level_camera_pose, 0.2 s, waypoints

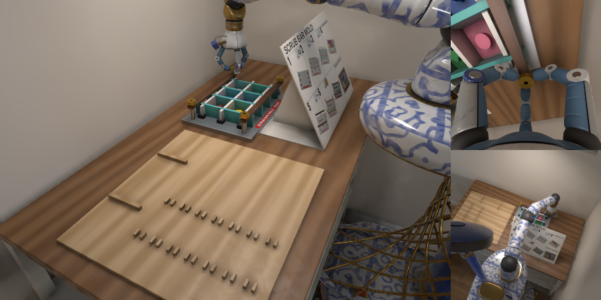R 24 451 1114, -1 100 0, -23 0 97, 28, tips 0 -22 133, 19 10 133, -19 10 133. Base. Camera 522, -1 59 81, 100 2 0
R506613529499600500477500597028t500500500i500500500m500500500 B500500500

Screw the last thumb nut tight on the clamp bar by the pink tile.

R506613529499600500437499578028t500501500i500501500
